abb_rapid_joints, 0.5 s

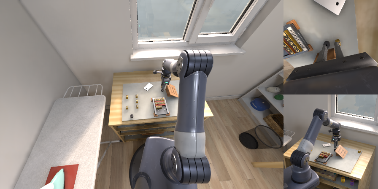R joints -15 55 67 0 58 -93, 590 140 65, -1 0 -100, 95 30 -1, 26. Torso joints 509. Base. Head 15 55. Camera 11 173 724, 55 15 -82, 26 -97 0
MoveAbsJ [-14.7,55.3,67.4,0.2,57.9,-92.9], vmax, fine, tool0;
g_MoveTo 26.2;
Set_torso [509.1];
Set_base [0.0,0.0,0.0];
Set_head [14.9,54.9];

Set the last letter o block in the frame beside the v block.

MoveAbsJ [-14.2,59.9,57.9,0.1,62.3,-93.0], vmax, fine, tool0;
